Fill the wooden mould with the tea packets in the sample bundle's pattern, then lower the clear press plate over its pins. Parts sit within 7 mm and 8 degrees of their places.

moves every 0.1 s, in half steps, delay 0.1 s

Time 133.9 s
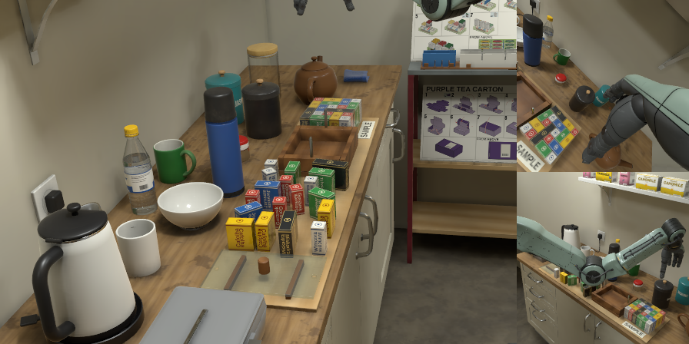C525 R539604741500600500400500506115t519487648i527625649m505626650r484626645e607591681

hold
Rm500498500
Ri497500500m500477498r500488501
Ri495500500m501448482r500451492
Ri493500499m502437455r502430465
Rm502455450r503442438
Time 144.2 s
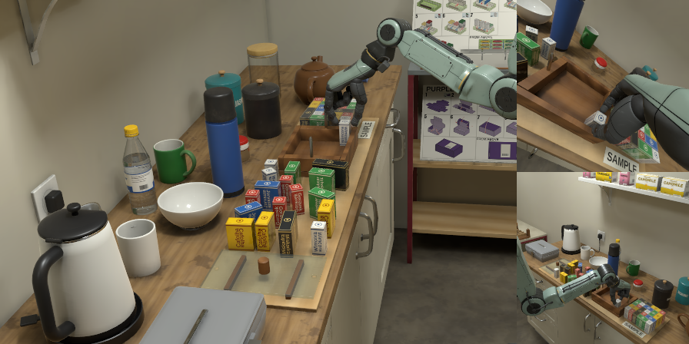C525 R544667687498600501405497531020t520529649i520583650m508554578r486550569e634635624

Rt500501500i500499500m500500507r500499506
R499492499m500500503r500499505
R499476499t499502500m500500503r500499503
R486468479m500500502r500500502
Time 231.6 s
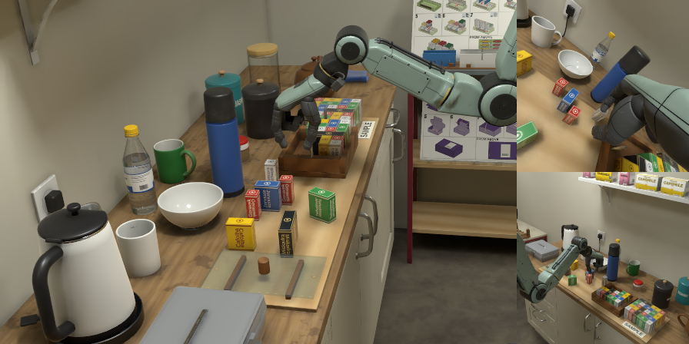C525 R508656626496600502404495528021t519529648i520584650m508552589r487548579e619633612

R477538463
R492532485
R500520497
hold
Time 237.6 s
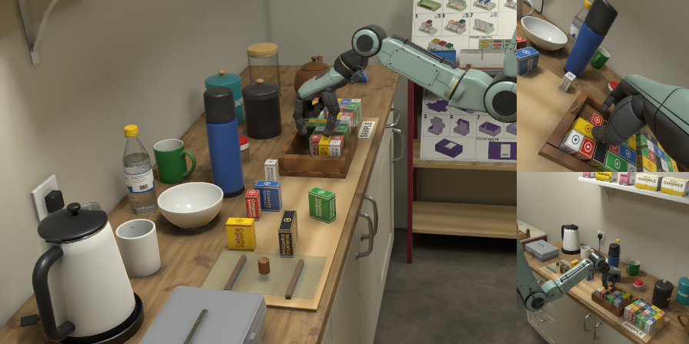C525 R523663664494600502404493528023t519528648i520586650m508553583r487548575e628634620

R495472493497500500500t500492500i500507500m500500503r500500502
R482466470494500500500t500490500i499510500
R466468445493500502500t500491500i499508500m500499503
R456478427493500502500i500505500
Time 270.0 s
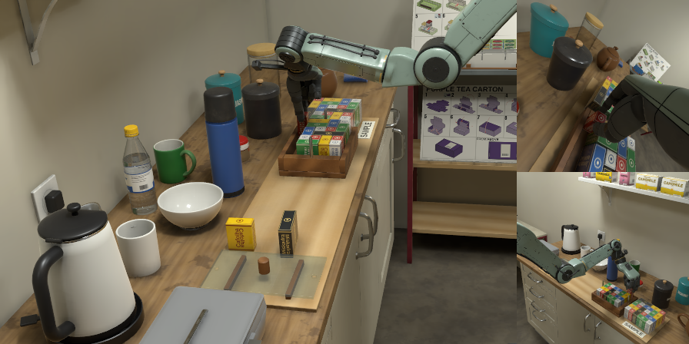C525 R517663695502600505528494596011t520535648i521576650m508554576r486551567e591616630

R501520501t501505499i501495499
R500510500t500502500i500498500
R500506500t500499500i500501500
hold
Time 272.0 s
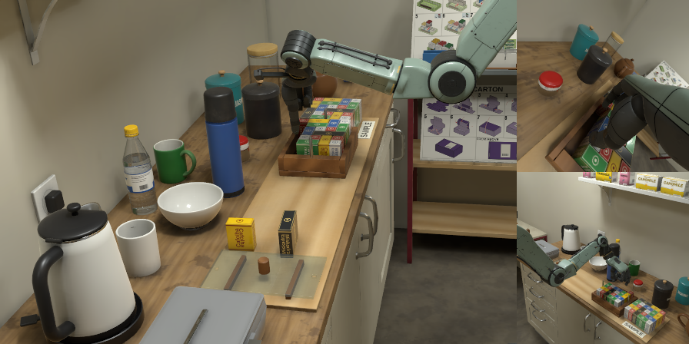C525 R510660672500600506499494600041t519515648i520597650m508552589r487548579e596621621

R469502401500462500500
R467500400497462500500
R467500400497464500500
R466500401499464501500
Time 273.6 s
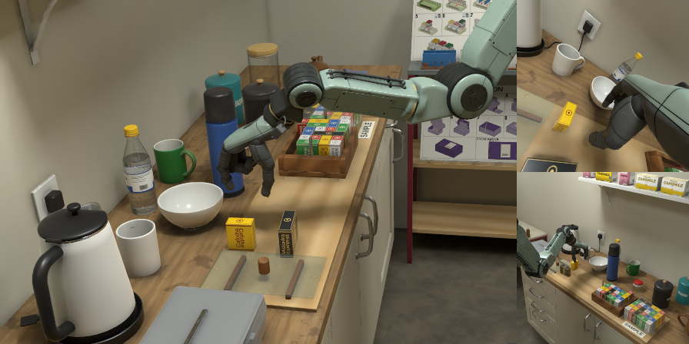C525 R480660582496600503408496539041t519515648i520598650m508552589r487548579e595620595

R479518437497474500500
R488522465499482501500
R495514487
hold
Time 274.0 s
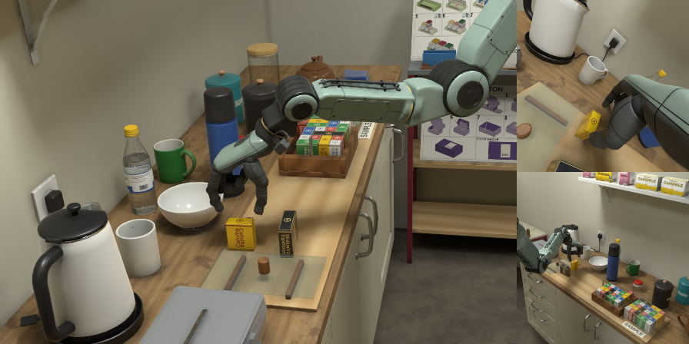C525 R476664570496600502403496522041t519515649i520598650m508552589r487548579e591617591

hold
hold
R500514500
R499526501
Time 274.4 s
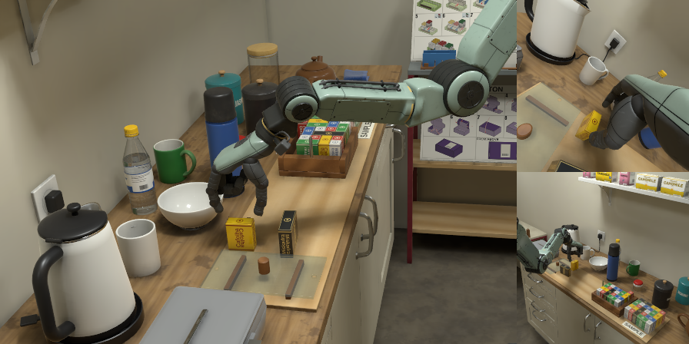C525 R476664570496600501403496522041t519515649i520598650m508552589r487548579e591617591

R499528501
R500526500t500503500i500498500
R500518500t500507500i500495500
R500510500t500506500
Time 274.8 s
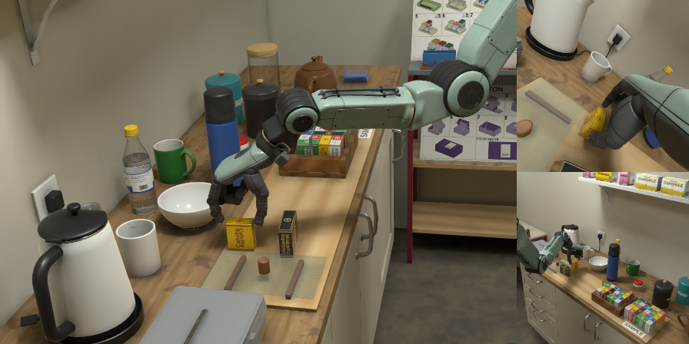C525 R476670570496600501403496522039t519516648i520597650m508552589r487548579e591617591

Rt500504500i500495500
Rt500503500i500496500
Rt501500500i500499500
Rt500504500i500496500m500500498r500500499
Rt500507499i500494499m500500496r500500496
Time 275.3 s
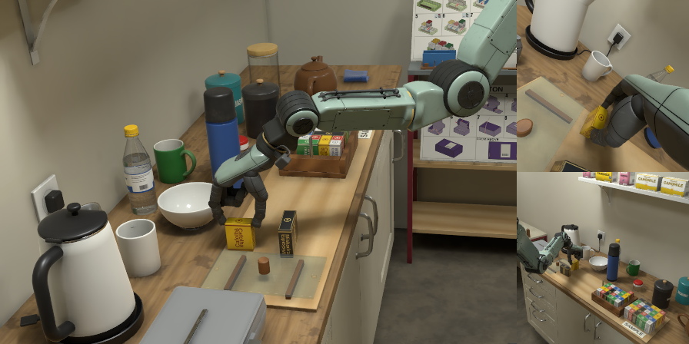C525 R476671570496600501403496522033t519521649i520592650m508552589r487548579e592617591

hold
R501496501t501508499i501492499m500500496r500500496
R501482501m500500496r500500497
R501462501500502500500t500507499m500500496r500500497
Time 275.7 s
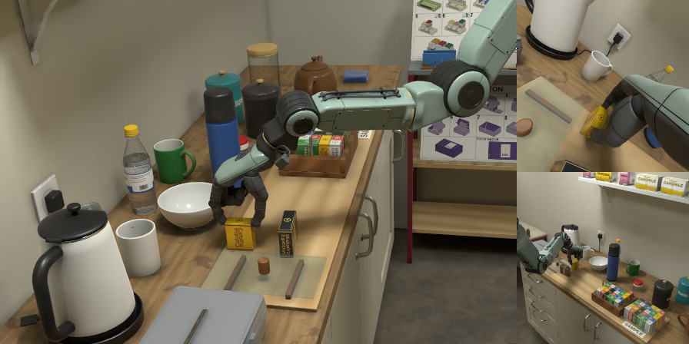C525 R476671571496600501403496522031t519522648i519591649m508552585r487548575e592617591

R503434506499514499500m500500496r500501497
R505414515499528499500
R512414541501534499500m500500496r500501497
R521430563501536499500
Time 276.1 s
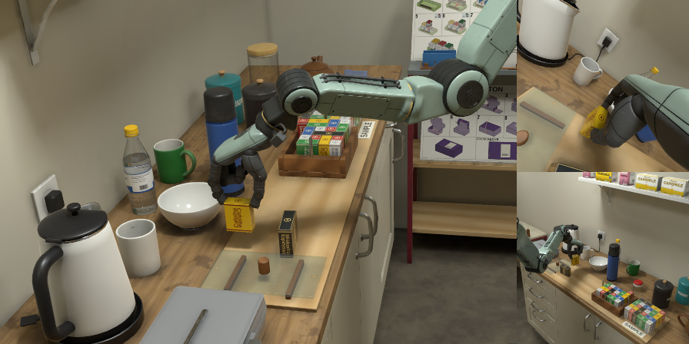C525 R477657572496600501406496533031t519522648i520591649m508553580r487549571e591616590

R528456585501538499500m500501497r500501497
R533480598501538499500
R533496603501538499500
R533500603501538499500r500501499
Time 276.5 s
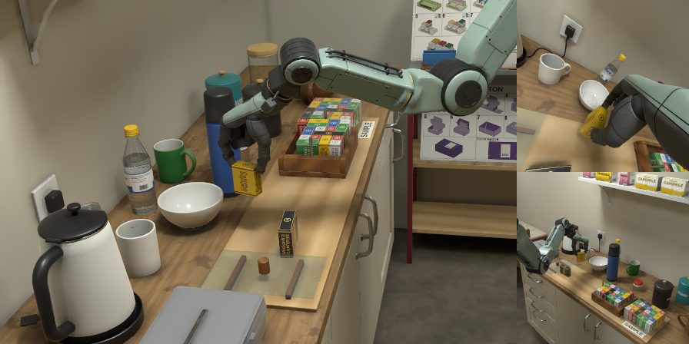C525 R482647589496600502418496557032t519522648i520591649m508553576r487550568e592618594

R534502602501538499500
R534500602501540499500
R535500605501540499500
R535500605501538499500
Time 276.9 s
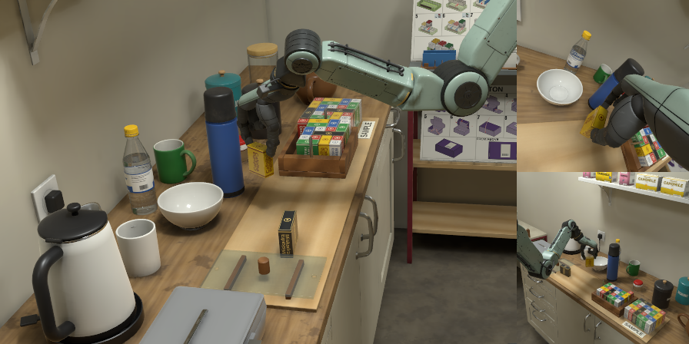C525 R490647612497600502438496579032t519522648i520591649m508554576r486551567e594620600

R533502603503538497500
R534502602503538497500
R534500602501538499500
R534500602501538499500
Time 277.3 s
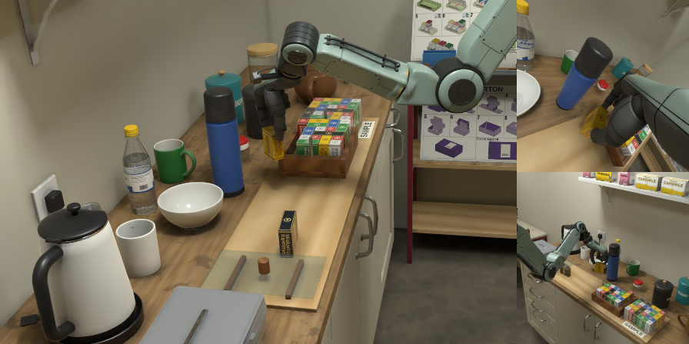C525 R497647634498600503463496593032t519522648i520591649m508554576r486551567e594621607

R533500603501538499500
R532500602501538499500
R533500600501538499500
R533498600503538500500
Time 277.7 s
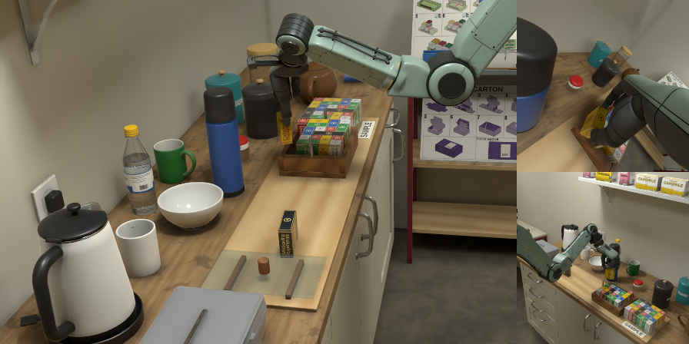C525 R505647657500600504492496600032t519522648i520591649m508554576r486551567e592619615

R533500598501536499500
R531502591500534500500
R523504570501526501500
R516506545501518499500
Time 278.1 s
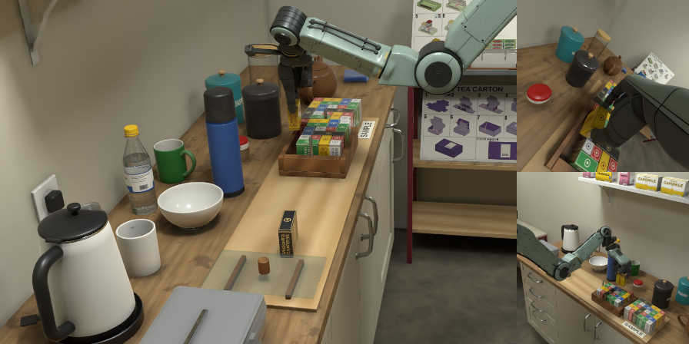C525 R512647679501600503520497598032t519522648i520591649m508554576r486551567e589616624

R508504521
hold
hold
hold
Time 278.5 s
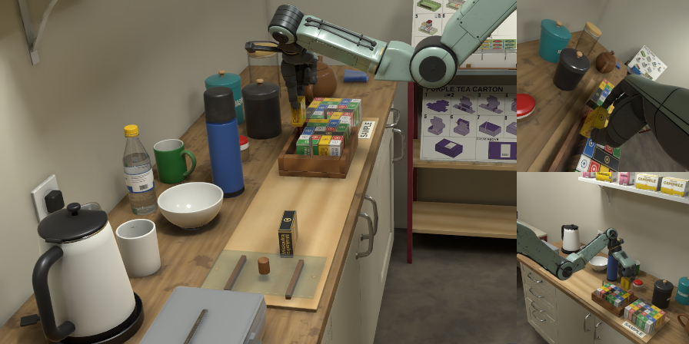C525 R514648685502600503528496596032t519522648i520591649m508554576r486551567e588614627

R499504499501502501500
R497512497
R498522496
R500528497
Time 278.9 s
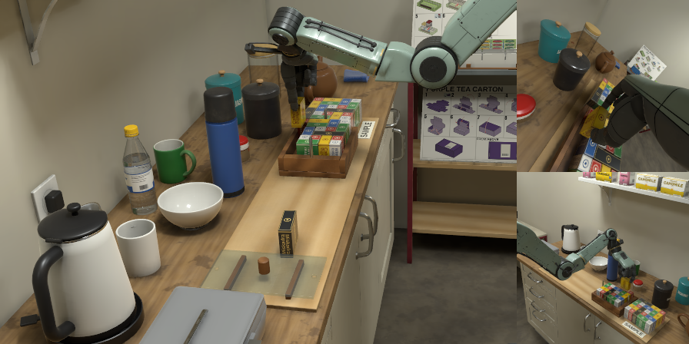C525 R514649685501600504528496596032t519522648i520591649m508554576r486551567e588614627

R503530500
R504530501
R504532501
R501532501
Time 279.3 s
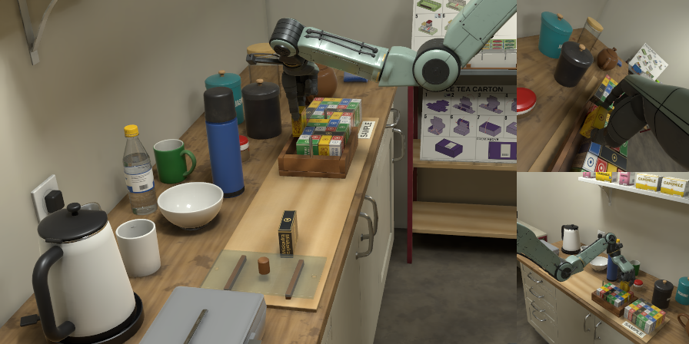C525 R514656684501600504528496596032t519522648i520591649m508554576r486551567e590616626

R501528501
R501522501t500506500i500495500
R501514501t500502500i500498500
R500506500t500499500i501500500
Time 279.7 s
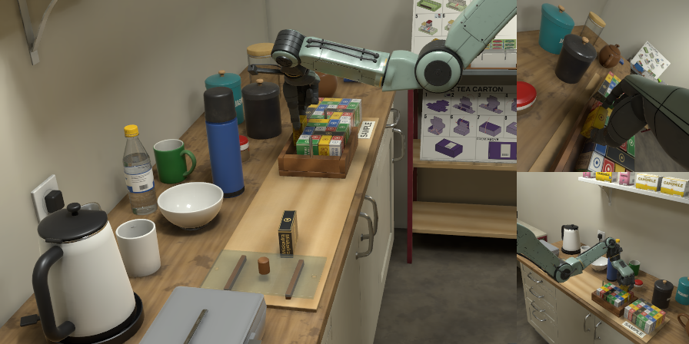C525 R514662685501600504528496596032t519522649i520591650m508554576r486551567e591616626

R500502500i500501500
Rt500499500
Rt500499500i500501500
Rt500497500i500503500
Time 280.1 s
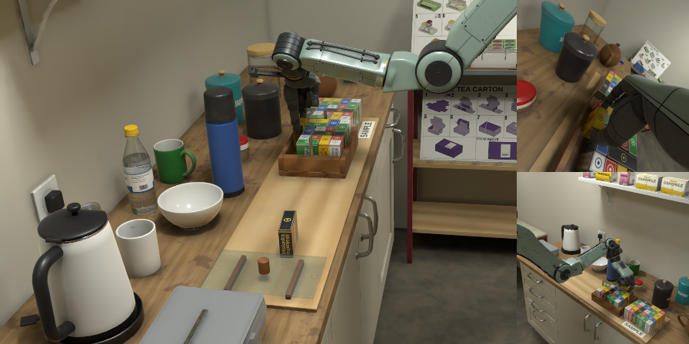C525 R515664685501600504528496596034t519520649i520593650m508554576r486551567e591617626

Rt500493500i500507500m500499504r500499504
Rm500499508r500499506
Rm500498509r500499506
Rm500500507r500499507
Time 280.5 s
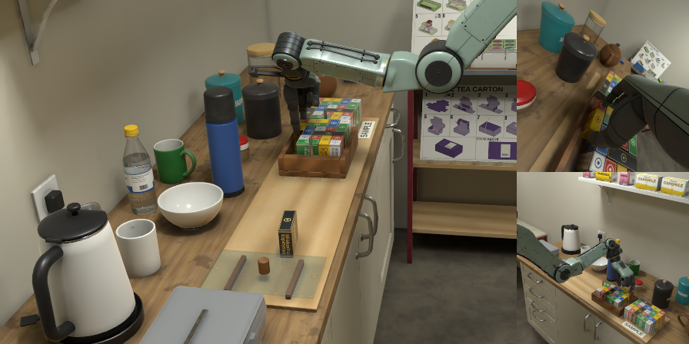C525 R515663685501600504528496596042t519514649i519599650m508552580r487550571e591617626

R500496497t501504500i500498500m500501506r500498507
R500484494500496500500t500507500i500494500m500501504
R498474485500490500500t500510500i500491500
R495476455500480500500t500511500i500490500
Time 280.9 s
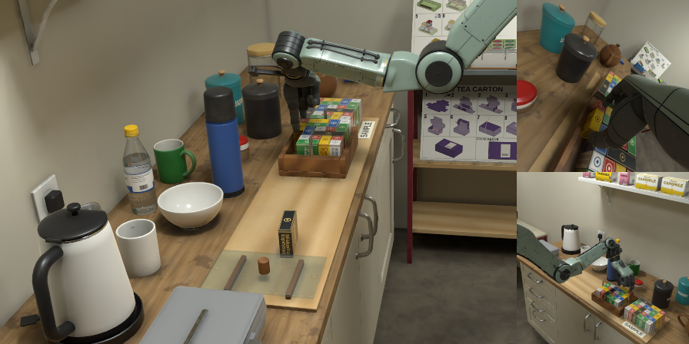C525 R514662684501600504527496596039t519516649i519597650m508553589r487548579e591617626

R492484425500470500500t500509500i500490500
R492492408500464500500t500502500i500496500m500500499r500500499
R488496403500462500500t500498500i499500500m500500501r500501500
R489500406499462499500t500501500i500498500m500500501r500500501
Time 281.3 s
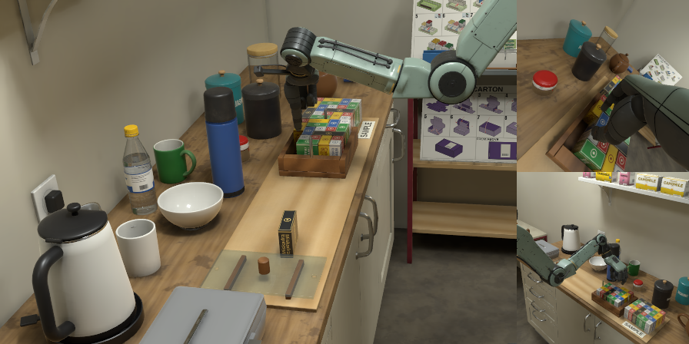C525 R513658670500600505506495600023t519527649i520586650m508552589r487548579e597622619

R487502407499462499500m499500500r500500501
R487502407500462500500t501507499i501493499m500500497r500500497
R489500406499464501500t500502500i500498500m500500499r500500499
R489500406497464500500t500503500i500497500
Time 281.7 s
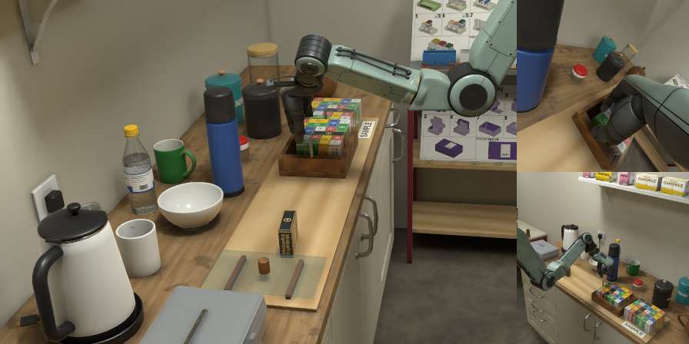C525 R510658649499600505477495597021t520528649i520584650m508552589r487549579e604627611

R490500407499462499500t500498500i500501500m500500502r500500502
R490500407497462500500i500501500
R489500406497464500500
R489500406500462500500
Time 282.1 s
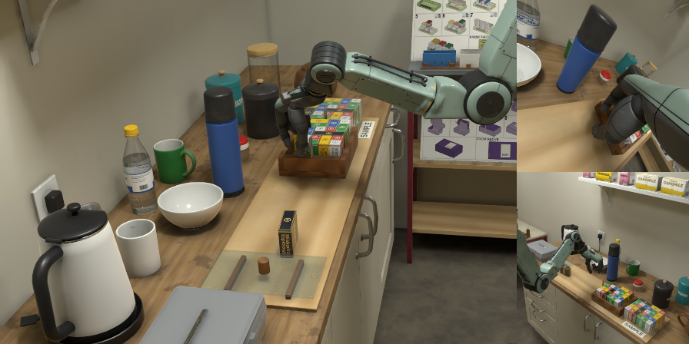C525 R508658628498600504450496587020t520529648i520583650m508552589r487549580e609629606

R489502406499462501500
R489500408497462500500
R489500408497462500500
R487500407499464501500
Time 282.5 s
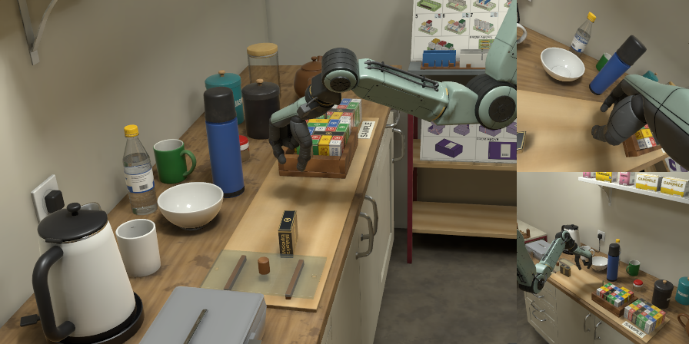C525 R505658607497600503427496569021t520528648i520584650m508552590r487549580e612630601

R489500406499464501500
R489500406499462499500
R487502407499462499500
R486510411497464500500
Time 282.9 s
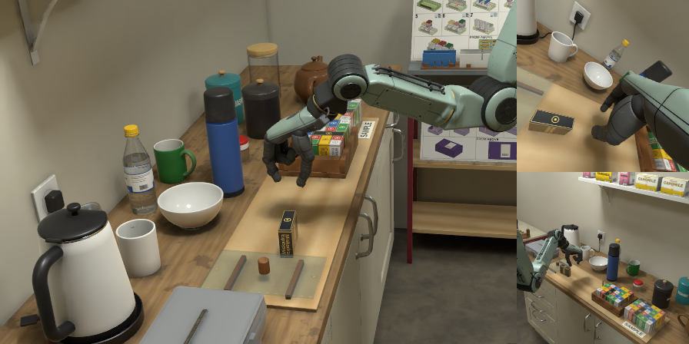C525 R503658586497600503411496545021t520528648i520584650m508552590r487549580e612630597

R489518420497466500500
R493526445497474500500
R497528473499482501500
R500518492
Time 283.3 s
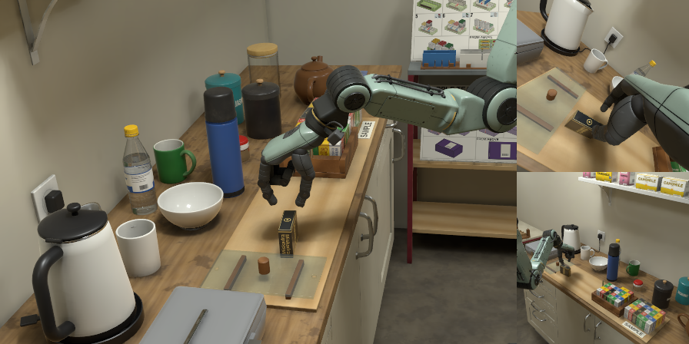C525 R501662568497600501402496522021t520528648i520584650m508552590r487549580e611629594

hold
hold
R499514501
R499526501
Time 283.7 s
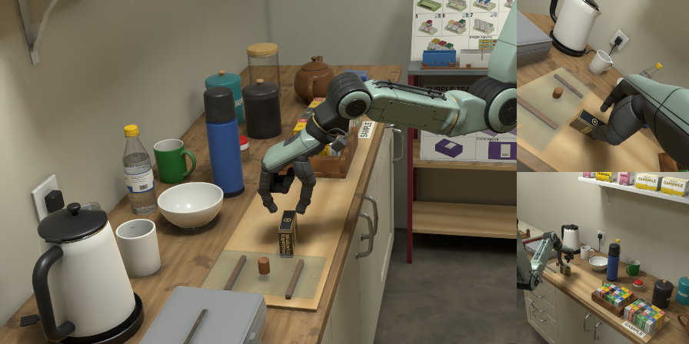C525 R501664567496600501402496518021t520528648i520584650m508552590r487549580e612629594

R499528501
R501526501t500501500i500499500
R501520501t500504500i500496500
R500510500
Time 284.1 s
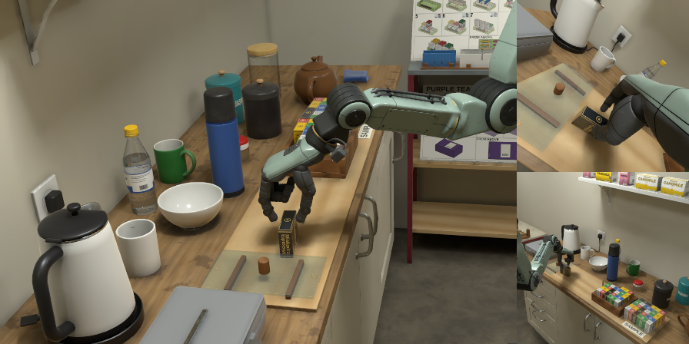C525 R500670568496600501402496518021t520528648i520584650m508552590r487549580e613630594

Rt500504500i500496500
Rt499503500i500496500
Rt499503500i500496500
Rt500503500i501495500
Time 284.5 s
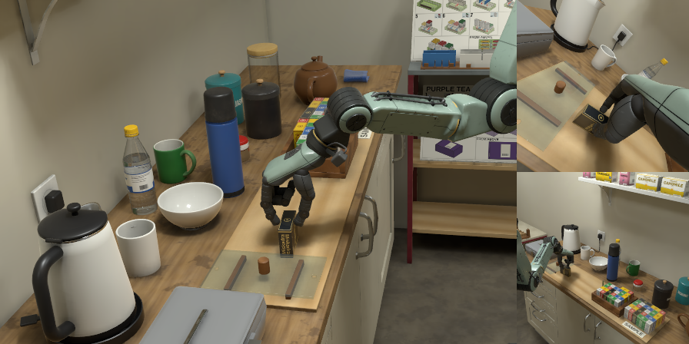C525 R500671568496600501402496518014t520533648i520579650m508552590r487549580e613630595

Rt500499500i500499500
Rt500503499i500496499m500500499r500500499
R500498500t501508498i501493498m500499496r500500496
R500484500i501494498
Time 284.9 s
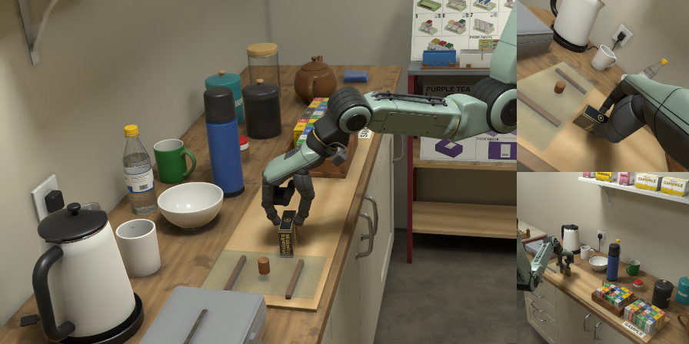C525 R500671568496600501402496518012t519533649i521577650m508552589r487549580e613630595

R500464500i501493498m500500496r500500496
R500438506m500500496r500500497
R501420514499502499500m500500496r500500497
R503418535m500500496r500501497
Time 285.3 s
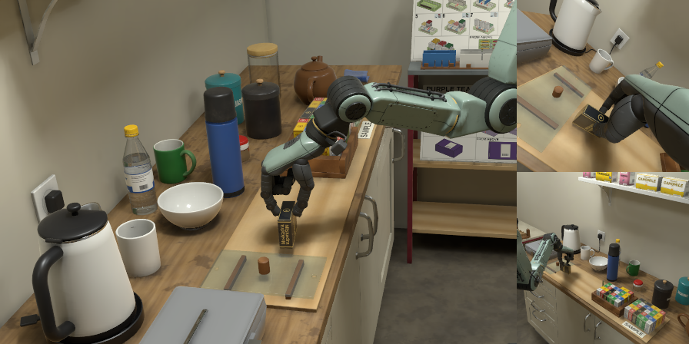C525 R500663568496600501402496518011t520534648i521576650m508552584r487549575e612629594

R506426559500502500500
R506450579500502500500m500500496r500501497
R509474594501504499500
R508490602i501494499m500501497r500501497
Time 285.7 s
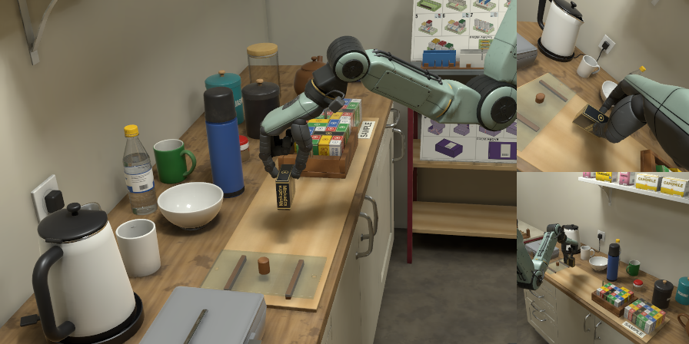C525 R501648580495600500402495520011t520534648i521576650m508552580r487550571e610629597

R508498602501502499500
R509500600
R509500600500504500500m500501499r500501499
R509500600
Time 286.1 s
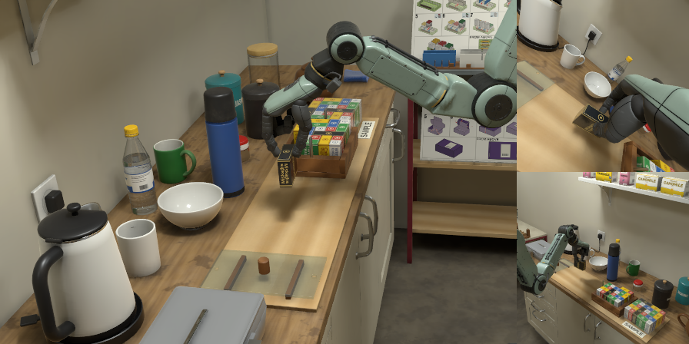C525 R503647602496600501402496521011t520535648i521576650m508553577r487551568e612630605

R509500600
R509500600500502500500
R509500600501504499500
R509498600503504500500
